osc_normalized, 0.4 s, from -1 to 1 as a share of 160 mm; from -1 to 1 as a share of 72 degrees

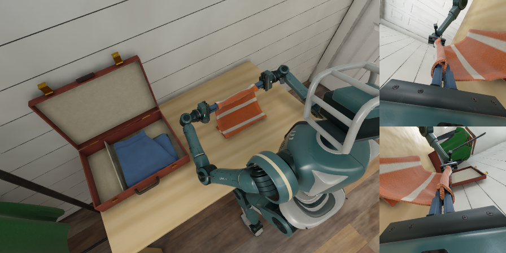R 519 -130 136, 2 99 -11, 21 10 97, 6. L 522 105 136, 0 -99 -11, -21 11 -97, 6. Base. Camera -37 514 1006, 51 -20 -84, -49 -87 -9

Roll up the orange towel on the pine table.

[0.001, -0.004, 0.028, 0.000, 0.000, 0.000, 0.93, 0.001, 0.000, 0.029, 0.000, 0.000, 0.000, 0.92, 0.000, 0.000, 0.000]
